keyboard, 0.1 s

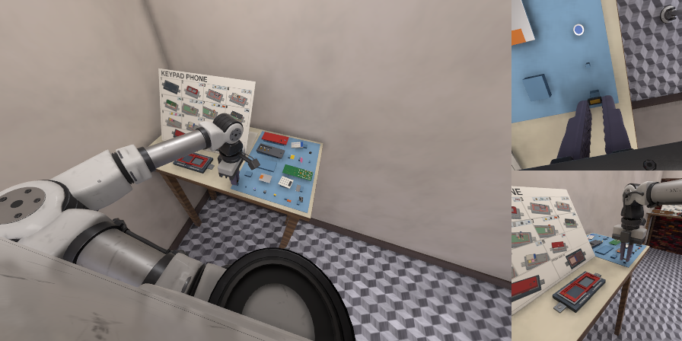R -76 500 376, 0 100 0, -33 0 -95, 14. Camera 530, 0 77 64, 100 0 0

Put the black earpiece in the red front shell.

> a9 r6 w6 x2
